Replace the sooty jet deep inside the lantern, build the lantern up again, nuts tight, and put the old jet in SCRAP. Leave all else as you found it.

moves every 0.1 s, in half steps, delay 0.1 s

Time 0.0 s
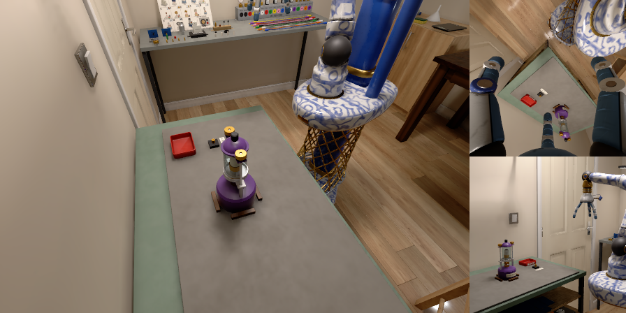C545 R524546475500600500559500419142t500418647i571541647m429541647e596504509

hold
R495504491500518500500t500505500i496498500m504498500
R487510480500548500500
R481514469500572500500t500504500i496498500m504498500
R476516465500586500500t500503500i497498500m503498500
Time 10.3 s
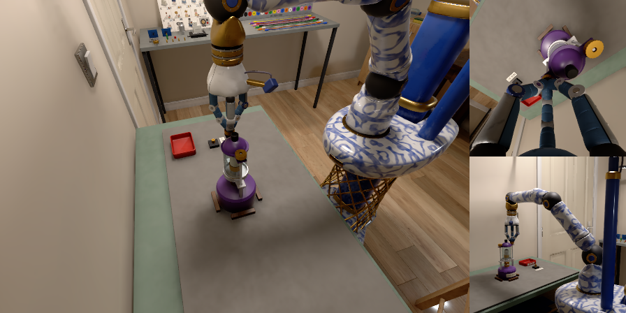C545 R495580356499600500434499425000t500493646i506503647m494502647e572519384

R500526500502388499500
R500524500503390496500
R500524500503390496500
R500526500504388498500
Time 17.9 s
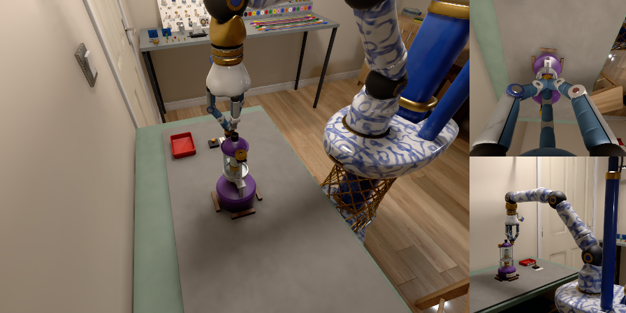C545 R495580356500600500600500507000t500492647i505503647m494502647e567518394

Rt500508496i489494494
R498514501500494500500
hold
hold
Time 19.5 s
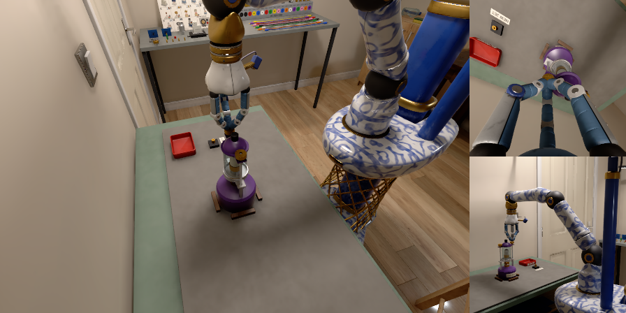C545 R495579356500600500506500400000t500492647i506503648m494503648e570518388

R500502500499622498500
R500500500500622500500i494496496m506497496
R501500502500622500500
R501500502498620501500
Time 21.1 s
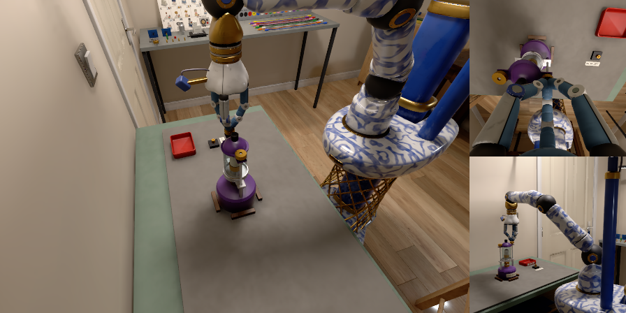C545 R495579356500600500538500593000t500492647i506503647m493503647e574523373

R500510500500572500500t500504498
R500514500
R500514500500504500500
R499514498500492500500t500506497i493496496m507496496
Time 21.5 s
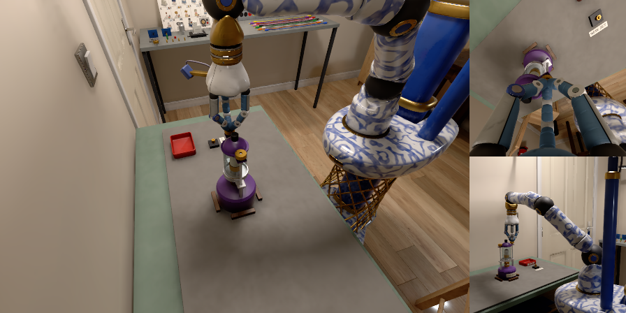C545 R495580356499600500573500568000t500491647i506502647m493502647e575525371

R499514498500450500500t500508496i490495494m510495494
R499514498502404499500
R499514498502380499500m511495495
R500514500502374499500i490495495
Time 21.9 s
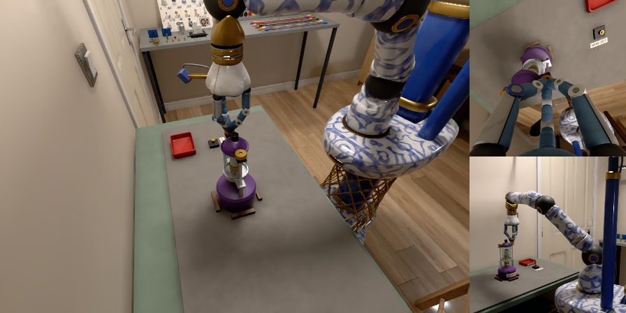C545 R495580356499600500537500593000t500492647i506503646m494502646e574523374

R500514500502374499500i489494495m513494495
R499514498502374499500t500508497m511495495
R499514498502376499500i488494494m512495494
R499514498502376499500t500509496m512495494
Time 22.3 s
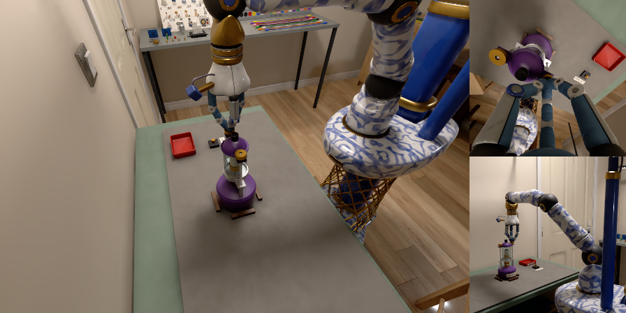C545 R495580356499600500450500586000t500492647i506502647m495501647e573521378

R500514500502374499500e495496512
R500514500502374499500
R500514500502374499500
R500514500504376498500
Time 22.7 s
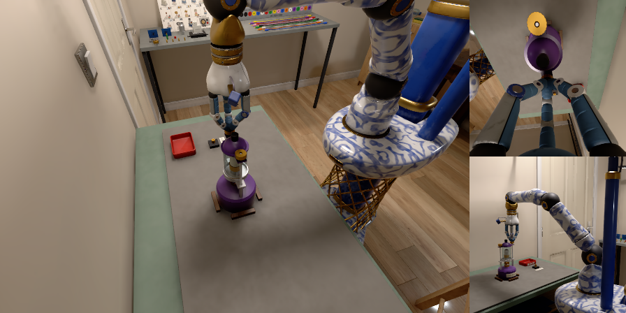C545 R495580356499600500401499514000t500492647i506503647m495502647e572519382

R500514500504376498500i489494494m511495494
R500514500502376499500
R499514503502374499500
R499514503502374499500
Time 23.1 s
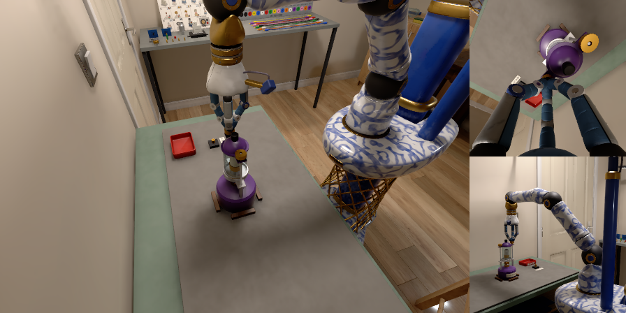C545 R495580356499600499427499432000t500492647i506503647m494502647e571518386

R498514501504374498500
R498514501504376498500
R498514501502376499500
R499514503502376499500
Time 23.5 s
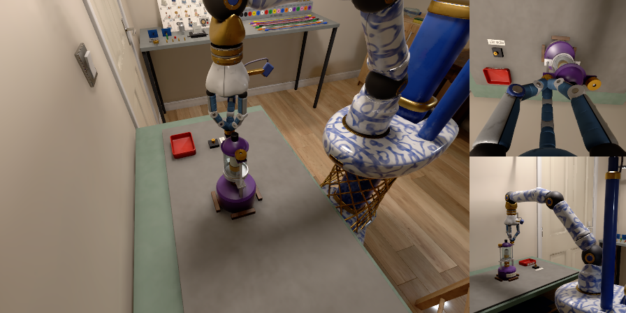C545 R495580356500600500508500400000t500492647i506503647m494502647e569518389

R499514503503376501500
R498514501503374501500e496500509
R498514501503374501500
R496514502502376499500i488494494m513494494
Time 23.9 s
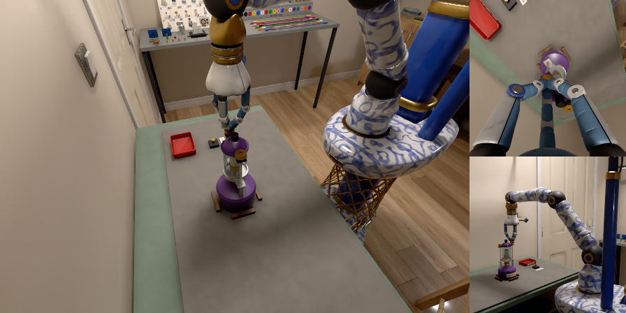C545 R495580356500600499583500444000t500492647i505503647m494502647e568518392

R496514502502376499500
R496514502503384501500
R498514501503424501500
hold
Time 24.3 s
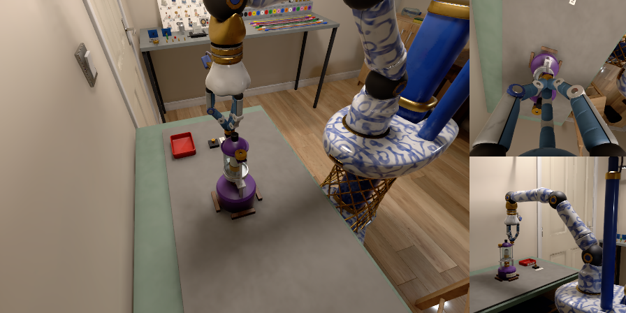C545 R495579356500600500597500523000t500492647i505502647m494501648e567518395

R496514500500492500500
hold
hold
R497504499
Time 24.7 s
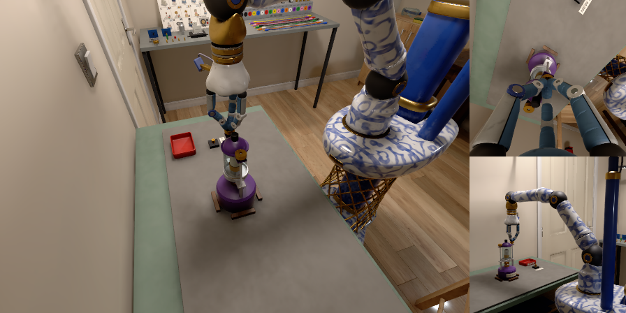C545 R495579356500600499596500529000t500492647i505503648m494501648e567518395

R498494501502508499500t500505497i494496496m508497496
R498494501500548500500m507497496
R500496500500592500500i494497496m506497496
R500498500500616500500t500505497i494497496
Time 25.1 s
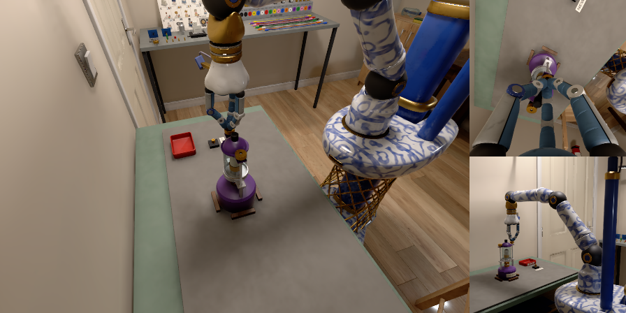C545 R495579356500600500600500505000t500491647i506502648m494502648e567518394

R497500499500622500500m505497496
R500498500498622501500
R500498500498622501500i495497497
R500500500500622500500t500504498
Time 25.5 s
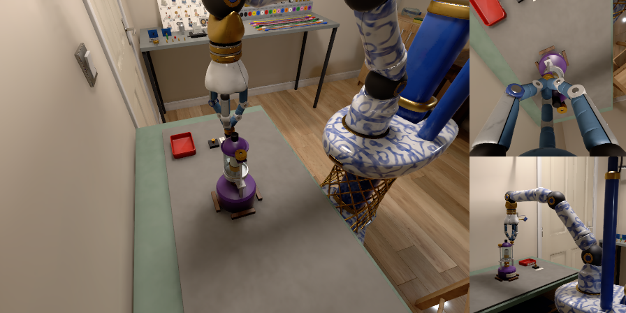C545 R495578356500600500567500426000t500491647i506503647m493502647e569518391

R500502500499622498500e506502478
R500500500499622498500
R500500500500622500500
R500500500500620500500
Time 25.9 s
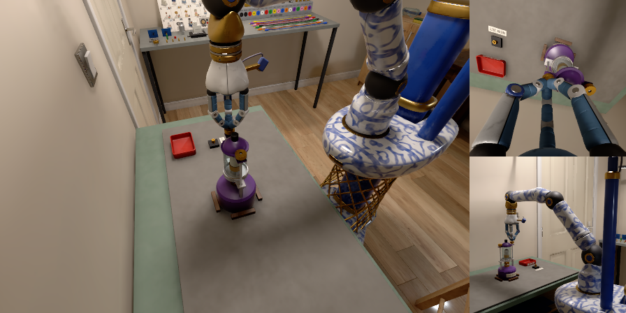C545 R495578356500600500483500401000t500491647i506503647m493502647e570519387

R500500500498620501500
R501500502498622501500
R501500502500622500500
R500500500499622498500
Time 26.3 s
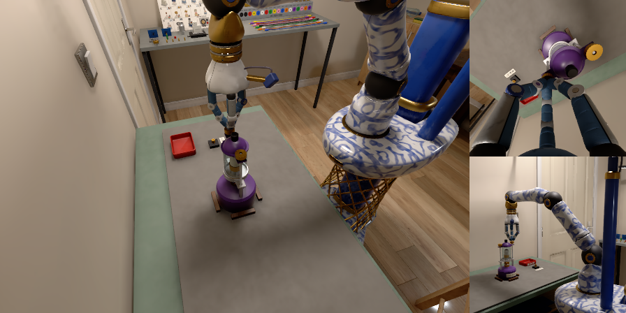C545 R495578356500600500413500451000t500491647i506503647m493502647e571519384

R500500500497622499500
R500500500498620501500
R500500500500622500500e507508476
R500500500500622500500
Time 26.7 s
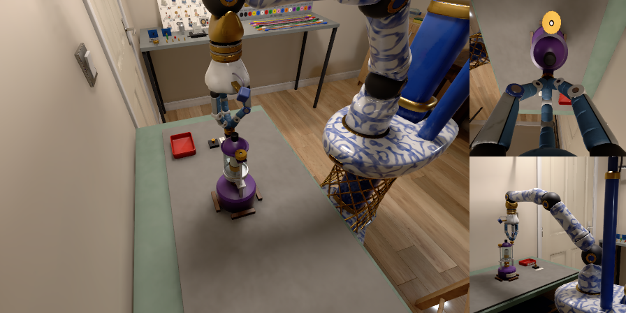C545 R495578356500600500407500537000t500491647i506503647m493502647e572520380

R500500500500622500500
R501500502499620498500
R500500500500620500500
R500500500500622500500
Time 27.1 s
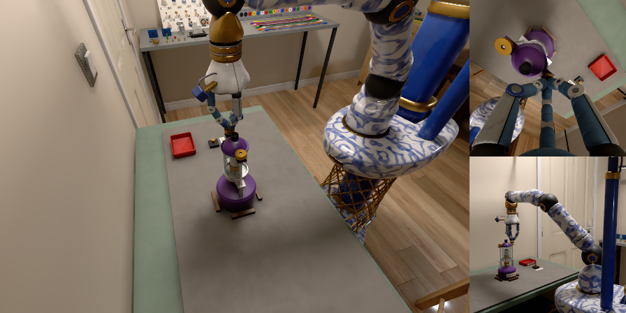C545 R495578356501600500471500596000t500491647i506503647m493502647e573522376

R502500499498622501500
R500500500498622501500i496497497
R500502500500614500500m505497497
R500508500500572500500e501512481
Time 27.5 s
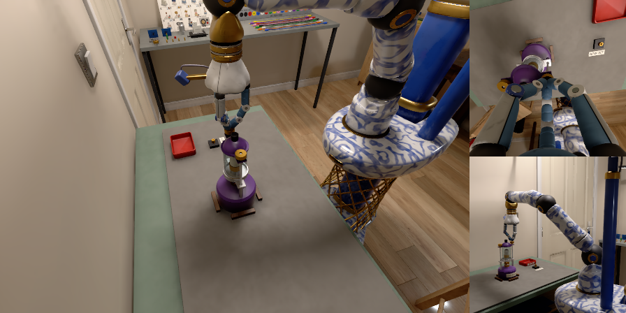C545 R495578356500600500557500582000t500491647i506503647m493502647e574524373

R500514500500526500500
R500512500m505498497
R500512500500490500500t500505497i493496496m507497496
R500512500502450499500t500508496i490495494m510495494
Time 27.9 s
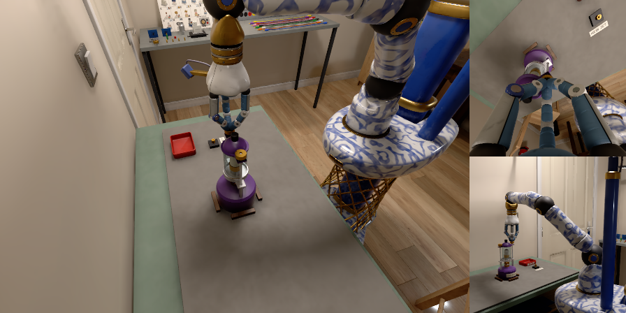C545 R495579356499600500573501568000t500491647i507502647m493502646e575524372

R500512500502404499500i490495495
R497512499502382499500
R500512500502376499500t500508497i490495495m511496495
R500512500502374499500i489495495m513495495
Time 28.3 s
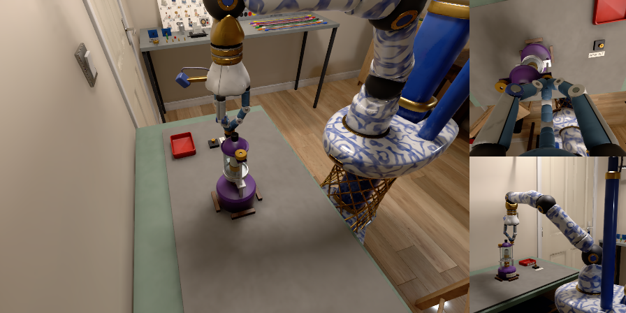C545 R495580356499600500515500599000t500491646i506502646m494501646e574522375

R500512500502376499500
R500512500502376499500t500509496i488494494
R500512500502376499500t500509496
R500512500502376499500
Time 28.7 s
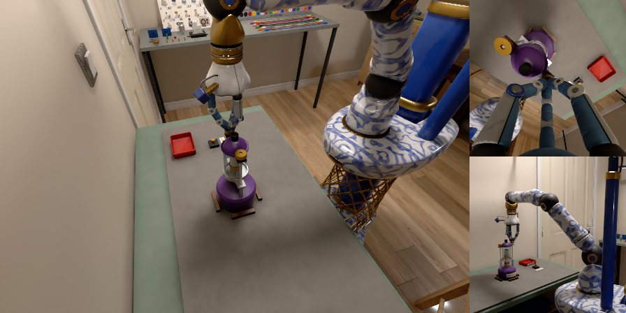C545 R495579356499600500432500573000t500491647i506502647m495501647e573520380

R500512500502374499500e495498512
R498512501502376499500e494498510
R500512500502376499500
R500512500502376499500
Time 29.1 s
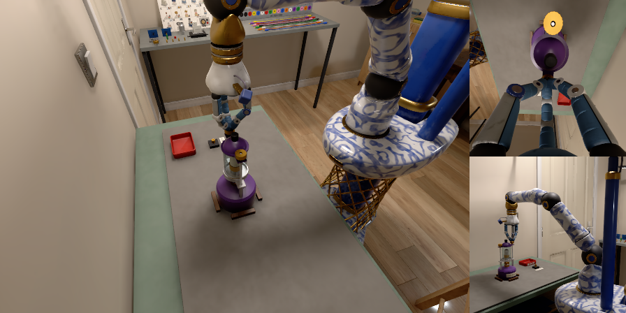C545 R495579356499600500400499492000t500492647i506502647m495501647e572519383

R498512501502374499500
R498512501502374499500
R498512501502376499500
R498512501502376499500
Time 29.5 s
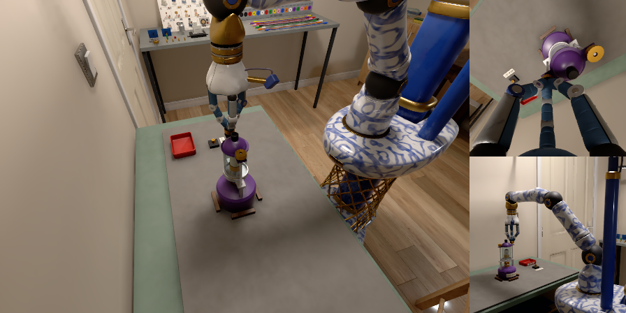C545 R495579356499600499444499417000t500492647i506502647m495502647e571518387

R498512501503376501500
R498512501503374501500
R498512501504376500500
R498512501504376498500
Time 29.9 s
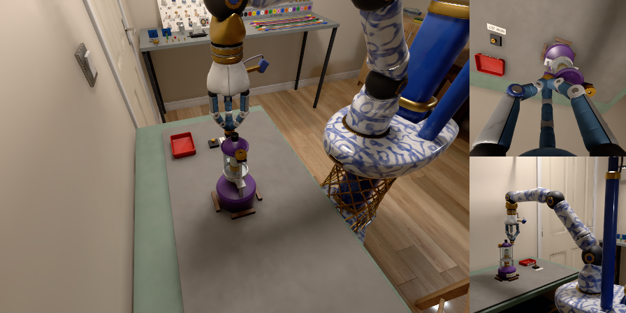C545 R495579356499600499530500405000t500492647i506502647m494502647e569518390

R498512501502376499500
R499512503502374499500
R498512501503374501500i489495494m511496494
R498512501503376501500i489495494e496500509
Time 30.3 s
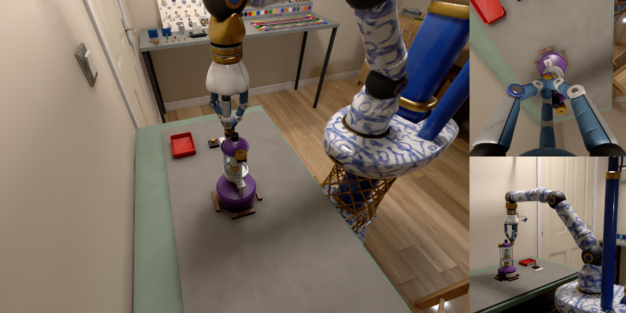C545 R495579356500600500593500464000t500491647i506502647m494501647e567518394

R498512501502384499500m511496494
R498512501502424499500
R498512501500470500500t500507497i492496496m509497496
R498512501t500509496i489495494m511496494
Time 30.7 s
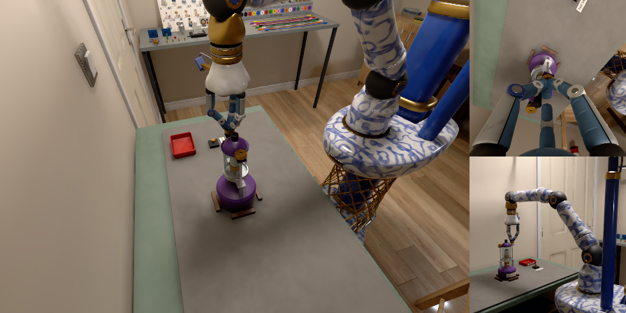C545 R495579356500600500596500528000t500491647i505502647m494501647e567518395

hold
R498510501
R498502501
R498494501502506499500
R498494501500548500500
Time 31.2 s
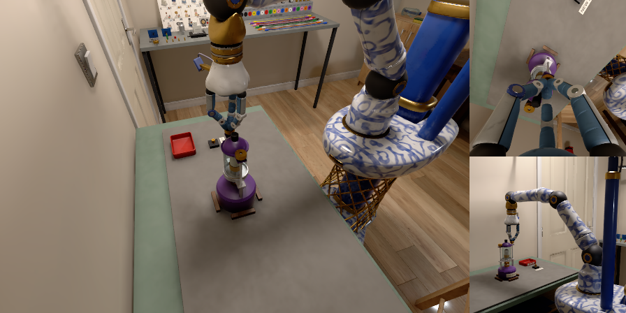C545 R495579356500600500596500528000t500492647i506503647m494502647e566518395

R500496500498594501500
R500498500500616500500
R500498500500622500500
R500500500500622500500
